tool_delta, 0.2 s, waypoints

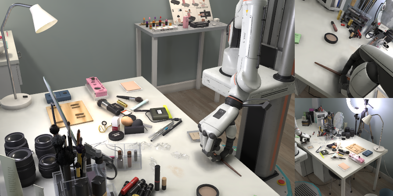R 254 681 904, 7 99 -12, -88 0 -47, 0, tips 24 54 155, 26 77 157, 9 62 102, -14 58 90, -31 56 82. Base. Camera 1423, 0 44 90, 100 0 0

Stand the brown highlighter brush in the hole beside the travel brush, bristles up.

R501500491500500500501t500501500i500500499m500500499r500500500l500500500 B500500500
